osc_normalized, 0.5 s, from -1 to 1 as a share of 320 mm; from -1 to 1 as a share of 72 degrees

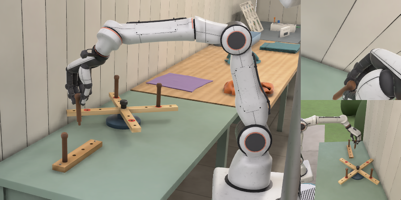R 694 -25 989, 2 1 -100, 84 -54 1, 5, tips 21 51 176, 31 83 178, 6 73 176, -18 73 172, -39 76 155. Camera 226 1677 1548, 11 -95 -30, -99 -13 4

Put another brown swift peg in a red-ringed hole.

[0.047, -0.401, 0.056, -0.005, -0.011, -0.251, 1.00, 0.000, 0.000, 0.000, 0.000, 0.000, 0.000, 0.000, 0.000, 0.000, 0.000, 0.000, 0.000, 0.000, 0.000, 0.000]
